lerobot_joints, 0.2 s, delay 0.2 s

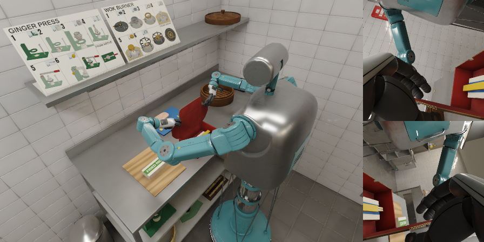R joints 56 30 -42 56 -60 97 56, 487 -155 214, 14 66 -73, -68 60 41, 34, tips 15 22 125, 21 71 126, 4 71 125. L joints 56 34 -48 62 -54 91 57, 482 150 213, 16 -66 -74, 66 63 -41, 34, tips 15 -22 124, 21 -71 125, 4 -71 125. Torso joints 462. Base. Camera -252 788 1027, 57 -54 -62, -72 -69 -6
{"right_j1.pos": 56.2, "right_j2.pos": 30.3, "right_j3.pos": -42.3, "right_j4.pos": 56.4, "right_j5.pos": -59.6, "right_j6.pos": 97.4, "right_j7.pos": 55.7, "right_grip.pos": 35, "right_thumb_x.pos": 15.2, "right_thumb_y.pos": 22.3, "right_thumb_z.pos": 124.5, "right_index_x.pos": 21.1, "right_index_y.pos": 71.3, "right_index_z.pos": 125.6, "right_middle_x.pos": 4.1, "right_middle_y.pos": 70.8, "right_middle_z.pos": 125.1, "left_j1.pos": 56.2, "left_j2.pos": 34.2, "left_j3.pos": -48.3, "left_j4.pos": 61.7, "left_j5.pos": -54.3, "left_j6.pos": 90.9, "left_j7.pos": 56.8, "left_grip.pos": 35, "left_thumb_x.pos": 14.9, "left_thumb_y.pos": -22.2, "left_thumb_z.pos": 124.4, "left_index_x.pos": 21.5, "left_index_y.pos": -70.6, "left_index_z.pos": 125.5, "left_middle_x.pos": 4.0, "left_middle_y.pos": -71.3, "left_middle_z.pos": 125.0, "t1.pos": 462.0, "forward.pos": 0.0, "left.pos": 0.0, "turn_left.pos": 0.0}

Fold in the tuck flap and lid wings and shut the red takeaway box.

{"right_j1.pos": 45.1, "right_j2.pos": 38.3, "right_j3.pos": -39.4, "right_j4.pos": 74.5, "right_j5.pos": -58.7, "right_j6.pos": 78.1, "right_j7.pos": 72.6, "right_grip.pos": 35, "right_thumb_x.pos": 15.2, "right_thumb_y.pos": 22.0, "right_thumb_z.pos": 124.5, "right_index_x.pos": 21.1, "right_index_y.pos": 71.5, "right_index_z.pos": 125.7, "right_middle_x.pos": 4.1, "right_middle_y.pos": 71.0, "right_middle_z.pos": 125.1, "left_j1.pos": 46.8, "left_j2.pos": 42.1, "left_j3.pos": -46.5, "left_j4.pos": 78.0, "left_j5.pos": -54.0, "left_j6.pos": 71.2, "left_j7.pos": 72.4, "left_grip.pos": 35, "left_thumb_x.pos": 14.6, "left_thumb_y.pos": -22.0, "left_thumb_z.pos": 124.5, "left_index_x.pos": 21.5, "left_index_y.pos": -70.8, "left_index_z.pos": 125.5, "left_middle_x.pos": 4.0, "left_middle_y.pos": -71.5, "left_middle_z.pos": 125.4, "t1.pos": 462.0, "forward.pos": 0.0, "left.pos": 0.0, "turn_left.pos": 0.0}
